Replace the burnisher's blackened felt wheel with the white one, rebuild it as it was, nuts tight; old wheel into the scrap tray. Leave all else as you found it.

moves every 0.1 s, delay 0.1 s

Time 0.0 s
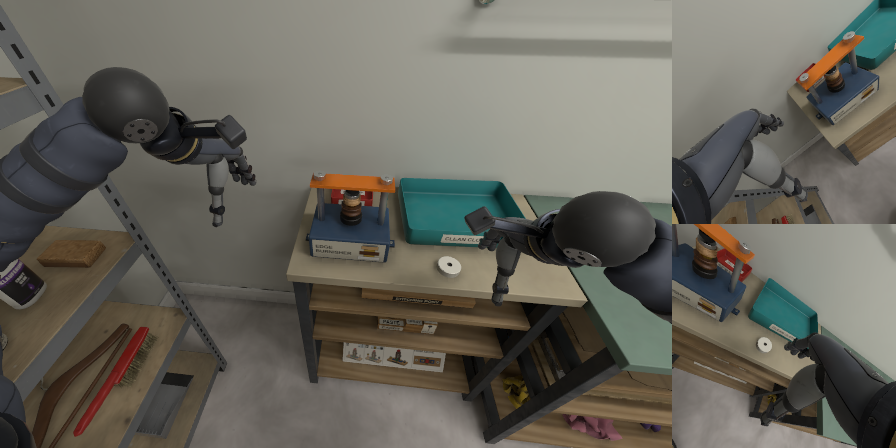C543 R567600326500600500522500598096t515488623i521606624m504606625r487607622l472604602e626580261 L456580349500600500478500402096t515512623i521394624m504394625r487393622l472396602e386571299 E513543

hold
L501502500
L506511500500500501500
L514525499499500503500e512516508
L523539496499501505500e518527511
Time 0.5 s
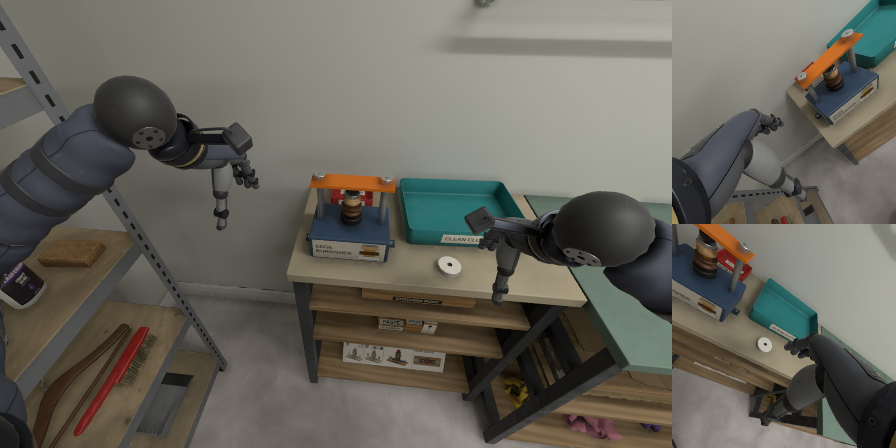C543 R567600326500600500522500598096t515488623i521606624m504606625r487607622l472604602e626580261 L459586349498600499478499402096t515512623i521394624m504394625r487393622l472396602e388575300 E513543

L530550492499501505500e523536510
L536556485500501504500e528544507
L540557477e532550501
L541553469501501500500e533552494
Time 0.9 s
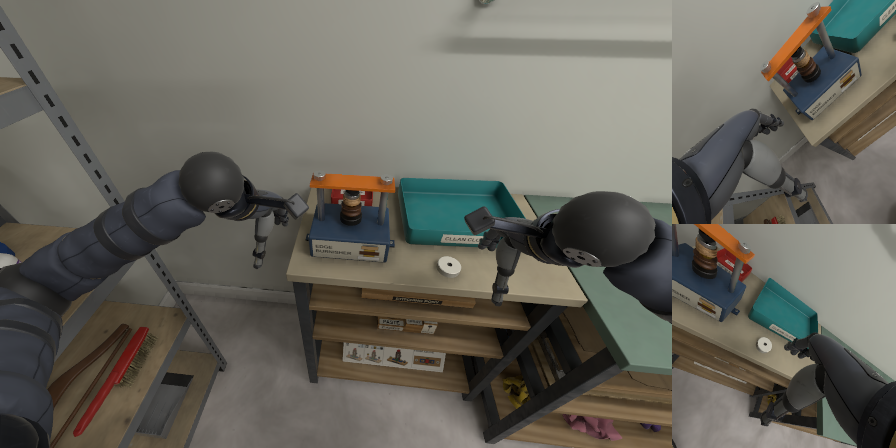C543 R567600326500600500522500598096t515488623i521606624m504606625r487607622l472604602e626580261 L474609343492600499477497403096t515512623i521394624m504394625r487393622l472396602e400593303 E513543

L539544465501500497500e532549488
L535534466501499496500e529544485
L528524470501499496500e525535484
L519515478500499496500e517525486
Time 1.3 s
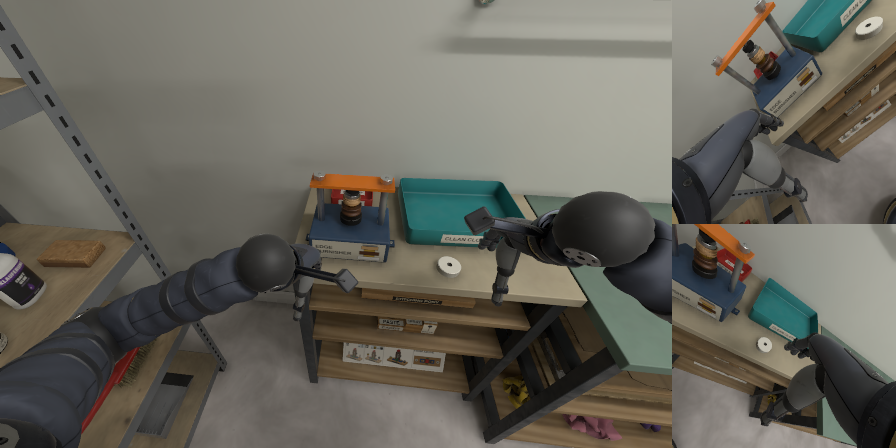C543 R567600326500600500522500598096t515488623i521606624m504606625r487607622l472604602e626580261 L488624330497600500477499403096t515512623i521394624m504394625r488393622l472396602e410608299 E513543

L510507487500499497500e509513491
L503503495
hold
hold
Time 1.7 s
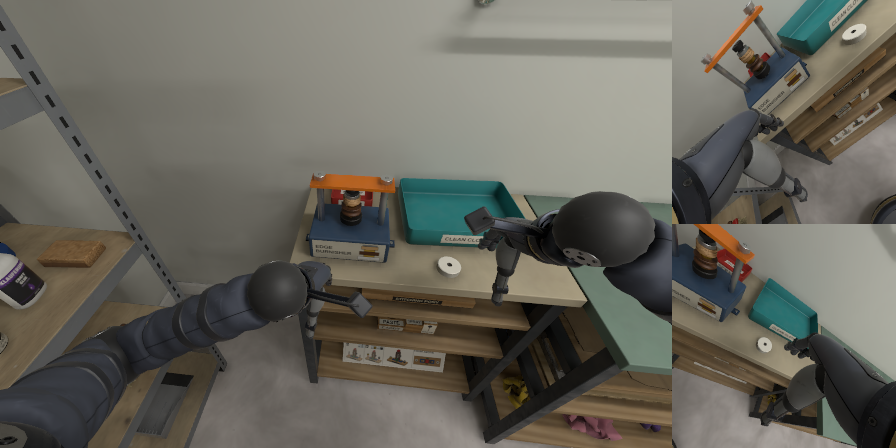C543 R567600326500600500522500598096t515488623i521606624m504606625r487607622l472604602e626580261 L492627325500600500478500402096t515512623i521394624m504394625r487393622l472396602e415616295 E513543

hold
R500499500 L500499501
R500495500e500496500 L500495500e501496501
R500489500e500489500 L500489500e501489500
R500482499e500482500 L500482500e500482500
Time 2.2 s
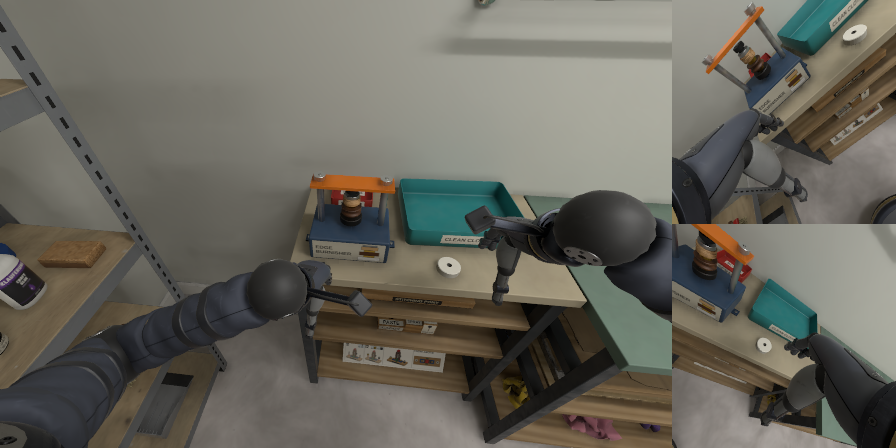C543 R567600326500600500522500598096t515488623i521606624m504606625r487607622l472604602e626580261 L492626325500600500478500402096t515512623i521394624m504394625r487393622l472396602e415615295 E513543

R500477499e500478501 L500477499e501479501
R500474500e500477502 L500474499e502478503
R500477500e500479501 L500477500e502479502
R500480500e500481500 L500480501e500480500
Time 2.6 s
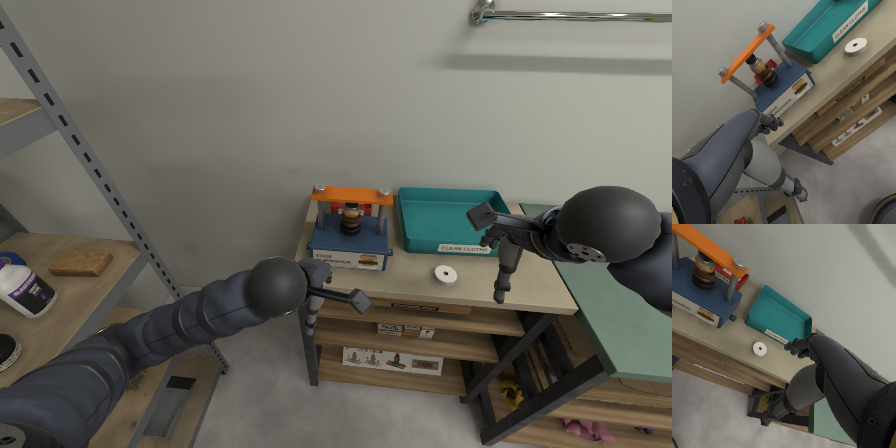C543 R567598326500600500522500598096t515488623i521606624m504606625r487607622l472604602e626580261 L492625325500600500478500402096t515512623i521394624m504394625r487393622l472396602e416616296 E513543

R500481500e500481500 L500481500e500480499
R500479500e500479500 L500479500e500480500
R499480500e500480500 L500480500e500480500
R500481500e500480500 L500481500e500480499
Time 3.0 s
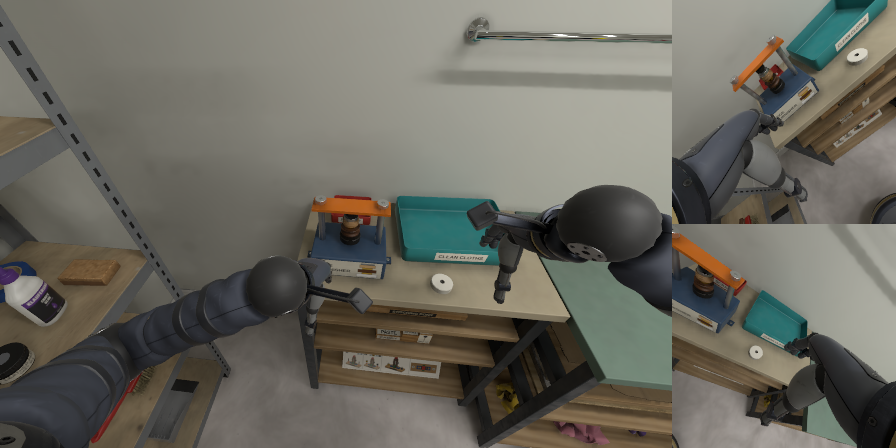C543 R567598326500600500522500598096t515488623i521606624m504606625r487607622l472604602e626579262 L492625326500600500478500402096t515512623i521394624m504394625r487393622l472396602e416615296 E513543

R500480500e500480500 L500480500e500480499
R500480500e500480500 L500480500e499479499
R500484499e500481498 L500484499e497480497
R500491499e501487498 L499491499e497486497
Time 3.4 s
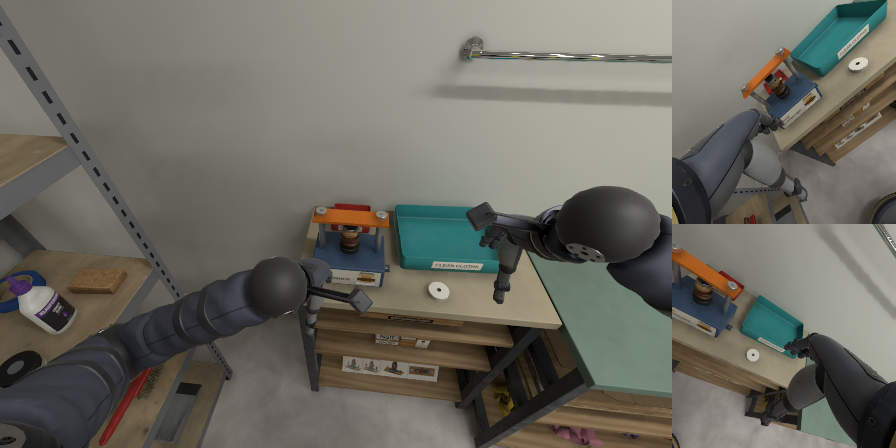C543 R567599326500600500522500598096t515488623i521606624m504606625r487607622l472604602e626580261 L492626325500600500478500402096t515512623i521394624m504394625r487393622l472396602e416616296 E513543

R500497500
hold
hold
hold
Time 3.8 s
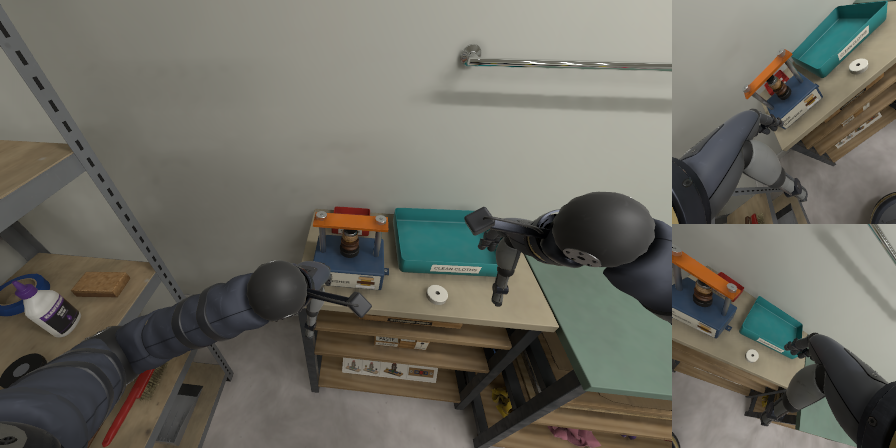C543 R567600326500600500522500598096t515488623i521606624m504606625r487607622l472604602e626580261 L492627325500600500478500402096t515512623i521394624m504394625r487393622l472396602e415615295 E513543

hold
B501500502
B504500511
B508500524
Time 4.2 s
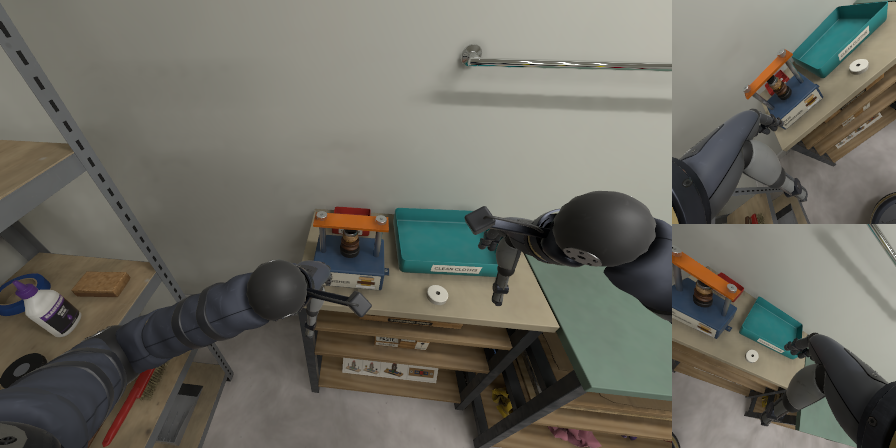C543 R567600326500600500522500598096t515488623i521606624m504606625r487607622l472604602e626580261 L492627325500600500478500402096t515512623i521394624m504394625r488393622l472396602e415615295 E513543

B512500537
R498501502 B517501548
R498500502 B520501558
R498500502 L498500501 B523501565
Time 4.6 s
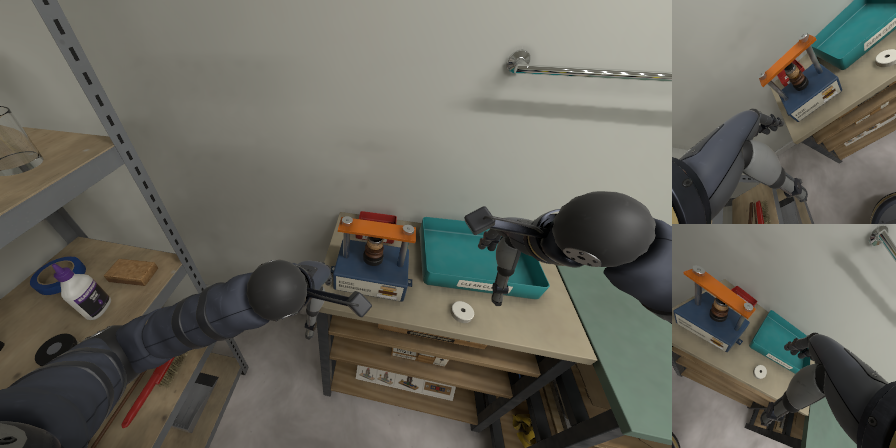C543 R567600326500600500522500598096t515488623i521606624m504606625r487607622l472604602e627580257 L492627325500600500478500402096t515512623i521394624m504394625r487393622l472396602e416615296 E513543

B525502570
L499500500 B526502574
B526502574
B525502573
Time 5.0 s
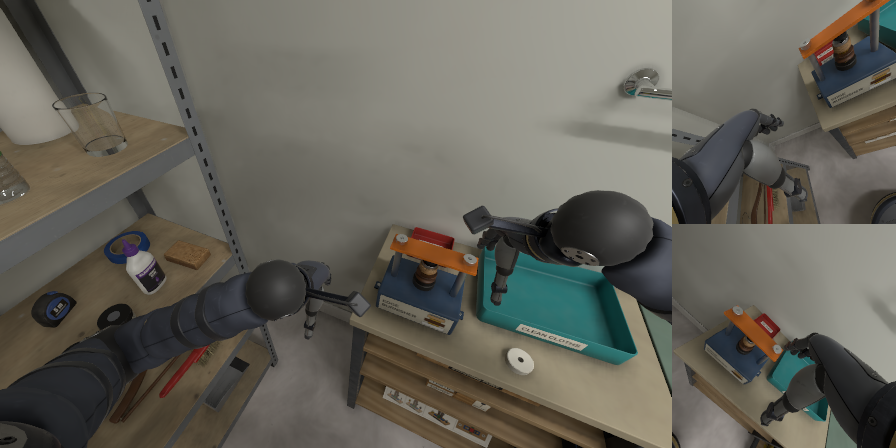C543 R567600326500600500522500598096t515488623i521606624m504606625r487607622l472604602e626580261 L492627325500600500478500402096t515512623i521394624m504394625r487393622l472396602e414615294 E513543

B524502570
B523502564
B520501555
B516501546
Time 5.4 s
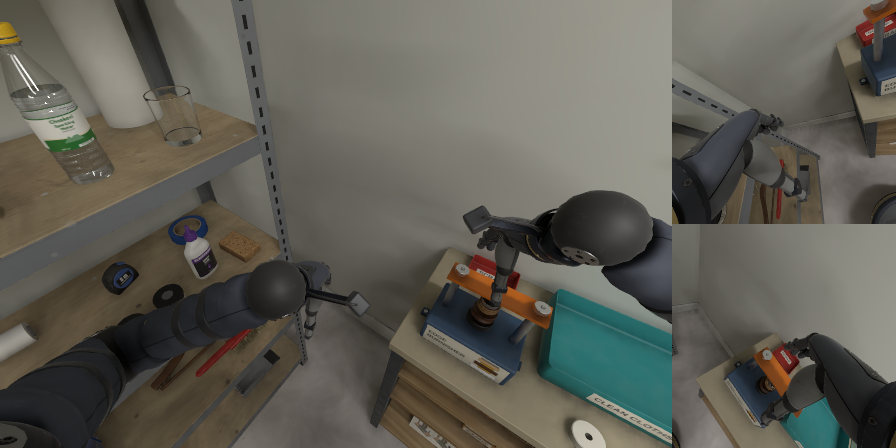C543 R567600326500600500522500598096t515488623i521606624m504606625r487607622l472604602e626580257 L492627325500600500478500402096t515512623i521394624m504394625r487393622l472396602e416615295 E513543

L501499499 B512501536
R501499497 B508501524
B504500510
L502499498
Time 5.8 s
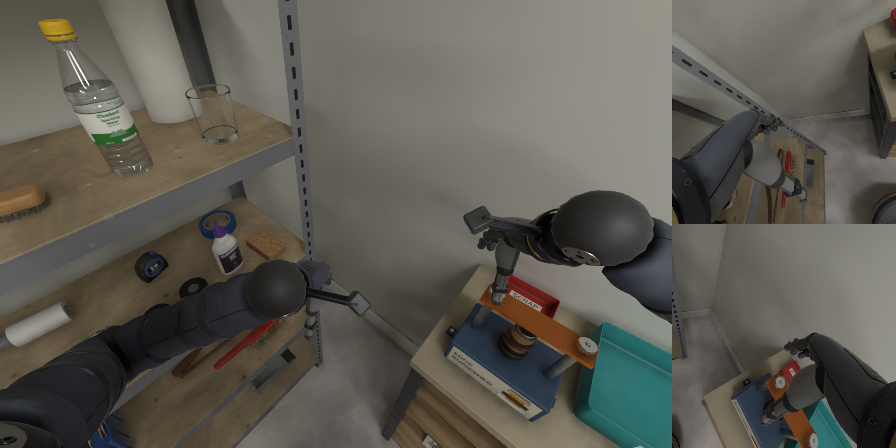C543 R567600326500600500522500598096t515488623i521606624m504606625r487607622l472604602e626580261 L492627325500600500478500402096t515512623i521394624m504394625r487393622l472396602e415615294 E513543

hold
R501499499
hold
L499501501
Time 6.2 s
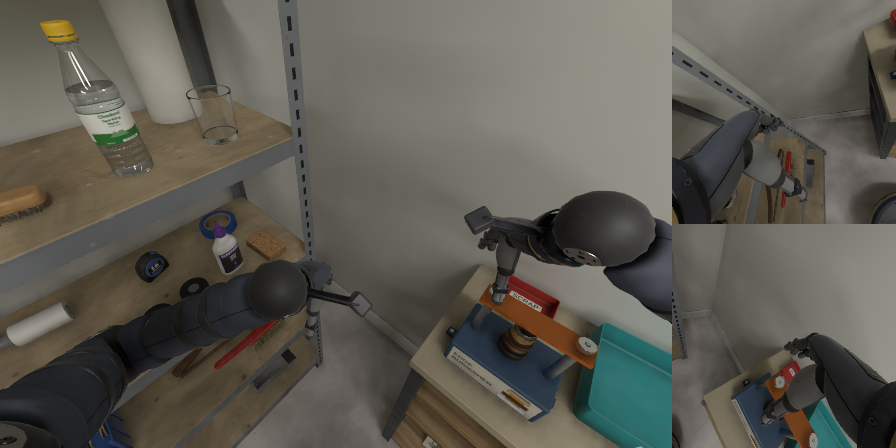C543 R567600326500600500522500598096t515488623i521606624m504606625r487607622l472604602e626580261 L492627325500600500478500402096t515512623i521394624m504394625r487393622l472396602e415615295 E513543

hold
hold
hold
E495501
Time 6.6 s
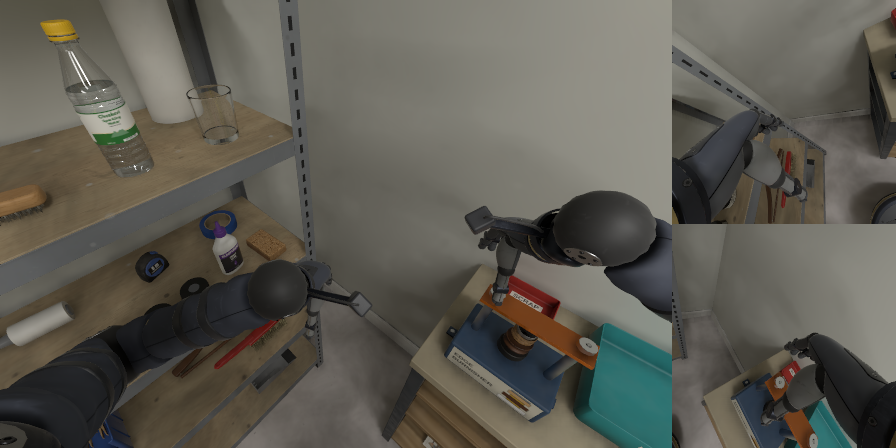C543 R567600326500600500522500598096t515488623i521606624m504606625r487607622l472604602e626580261 L492627325500600500478500402096t515512623i521394624m504394625r487393622l472396602e415615295 E513543

E476503
E445507
E411512
E384516
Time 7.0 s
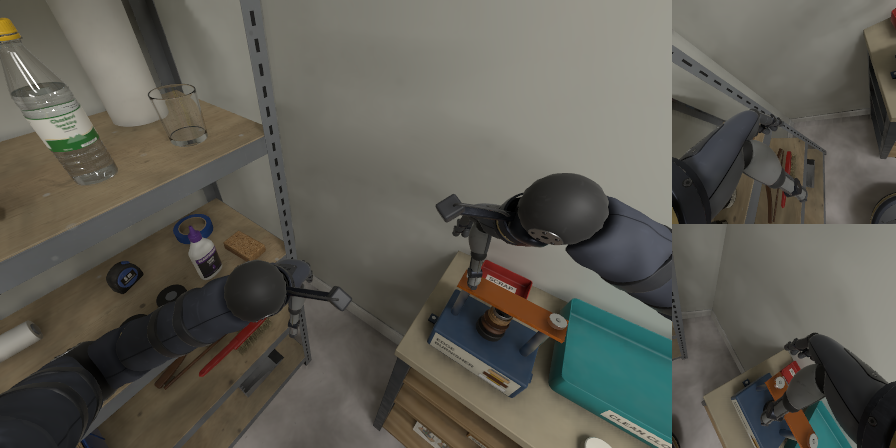C544 R547599337500600500503500600096t515488623i521606624m504606625r487607622l472604602e618579284 L474626322500600500497500400096t515512623i521394624m504394625r487393622l472396602e404615277 E502544

E368518
E365518
E377516
E403513
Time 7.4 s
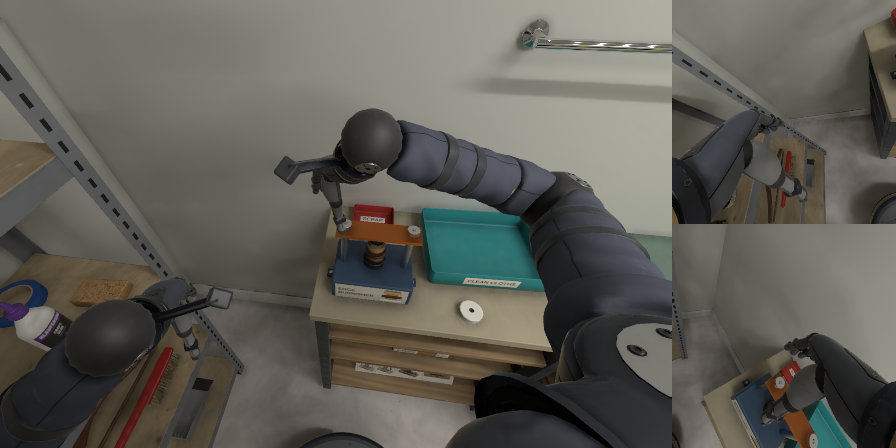C549 R481598346500600500448500586096t515488623i521606624m504606625r487607622l472604602e569577339 L428625293500600500551500414096t515512623i521394624m504394625r487393622l472396602e393613218 E469549

E439508
hold
hold
hold
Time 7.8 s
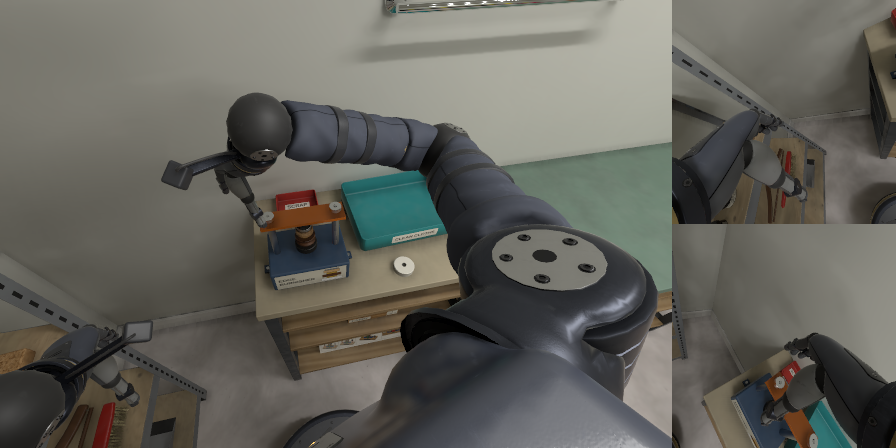C550 R458597339500600500432500573096t515488623i521606624m504606625r487607622l472604602e545577351 L416624277500600500568500427096t515512623i521394624m504394625r487393622l472396602e398613196 E457550

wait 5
Ri501500500m501500500r500484501l500495502
Ri502500500r500456492l502471507
Rm502500500r502437465l506442492
Ri502500500r503451448l507441464
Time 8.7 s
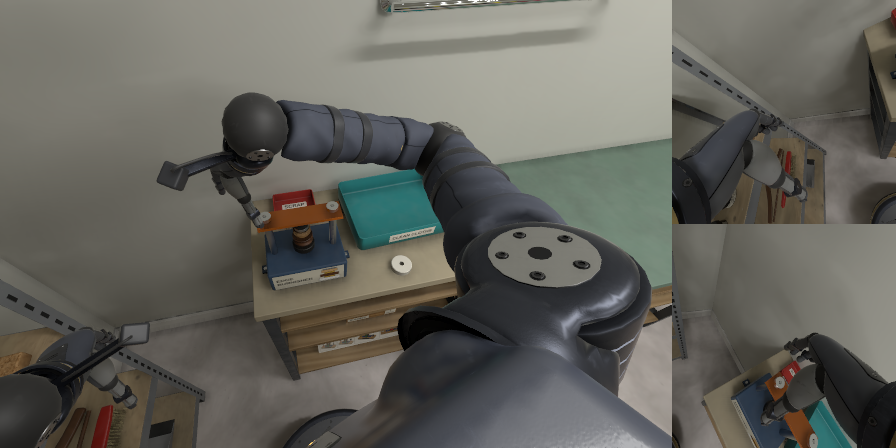C550 R457597339500600500431500573096t515488623i522605624m505606625r487576619l473587608e544577351 L416624277500600500568500427096t515512623i521394624m504394625r487393622l472396602e398613196 E457550

Rr502477456l505465455
Rl501491468
Rr500500495l500501486
R501500500t500502501i500496501m500498500r500501496l501501494
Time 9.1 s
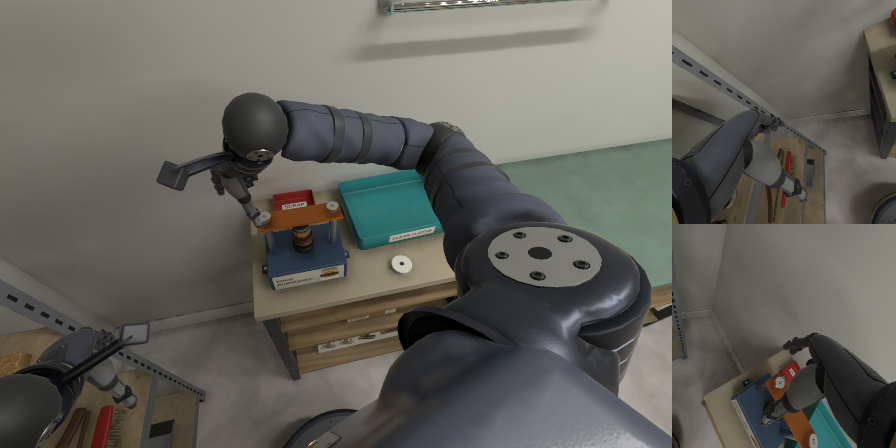C550 R457597339500600500431500573096t515488623i524605624m506606625r490540570l478538566e544577351 L416624277500600500568500427096t515512623i521394624m504394625r487393622l472396602e398613196 E457550

R507501503500501500500t500510501i500486501m500489500
R515503507500503500500t500511501i500486501m500488500
R527506514500508500500t500513501i500489500m500488500r500500499
R538509520500515500500t500512500i500490500m500488500
